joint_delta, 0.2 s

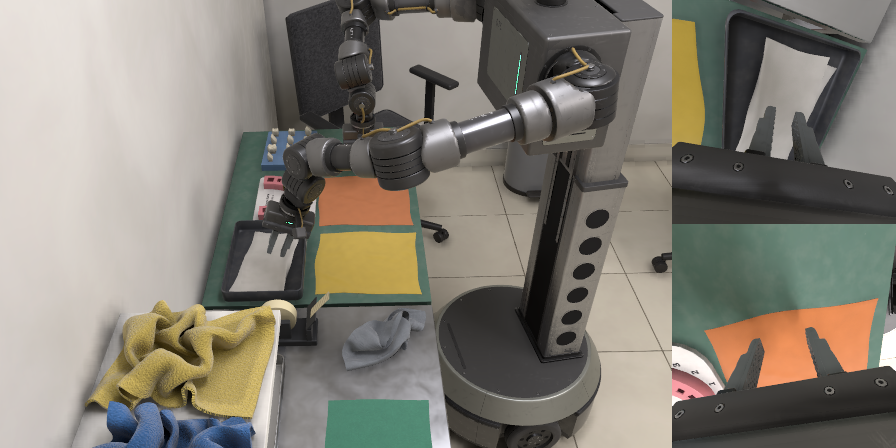R joints 84 34 -114 115 -67 -16 87, 422 -236 59, 0 0 -100, -99 15 0, 51. L joints 82 11 -105 62 -55 -14 -138, 693 117 84, 37 -6 -93, 92 -14 38, 21. Torso joints 761. Base. Camera 673 1298 1096, -8 -77 -63, -99 14 -5

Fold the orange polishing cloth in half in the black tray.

L496484514557444484569503 B500500500
